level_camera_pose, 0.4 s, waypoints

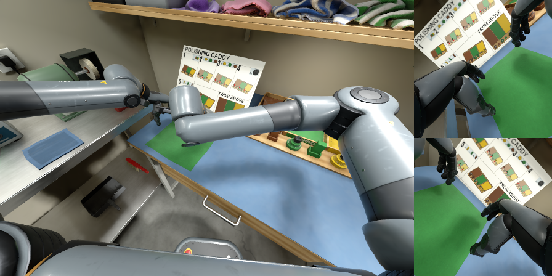R -26 386 374, 0 100 -1, 37 1 93, 78, tips 17 0 123, 28 94 125, 6 95 125, -17 95 121. L -174 388 461, 1 100 -2, -62 -1 -78, 74, tips 17 -3 124, 28 -93 125, 6 -94 125, -17 -95 121. Base. Head 5 49. Camera 1301, 0 75 66, 100 0 0
R493596343500600499537501593078t500500500i500500500m500500500r500500500 L457597365501600498438499422074t500500500i500500500m500500500r500500500 B500500500 E500500

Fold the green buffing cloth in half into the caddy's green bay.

R492608345500600501539499592078t500499500r500498500 L456608367502600500437501422078t500503499i500498500m500500501r500501500
